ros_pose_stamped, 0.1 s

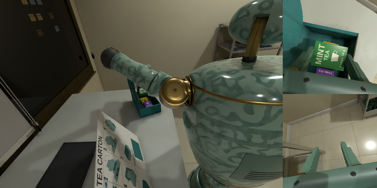R 476 -189 130, 64 15 -75, 2 -98 -18, 50. L 482 381 104, 36 18 -92, 30 -95 -7, 74. Base. Camera -366 322 631, 84 8 -54, 1 -99 -13
right_pose: {position: {x: 0.4760, y: -0.1894, z: 0.1297}, orientation: {x: -0.936, y: 0.020, z: -0.339, w: 0.090}}
right_gripper: {position: 0.0502}
left_pose: {position: {x: 0.4821, y: 0.3806, z: 0.1040}, orientation: {x: -0.968, y: -0.142, z: -0.195, w: 0.067}}
left_gripper: {position: 0.0738}
base: {forward: 0.0000, left: 0.0000, turn_left: 0.000}

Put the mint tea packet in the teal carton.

right_pose: {position: {x: 0.4759, y: -0.1894, z: 0.1296}, orientation: {x: -0.936, y: 0.020, z: -0.339, w: 0.090}}
left_pose: {position: {x: 0.4817, y: 0.3808, z: 0.1035}, orientation: {x: -0.968, y: -0.142, z: -0.196, w: 0.066}}
left_gripper: {position: 0.0716}
base: {forward: -0.0001, left: 0.0000, turn_left: 0.000}
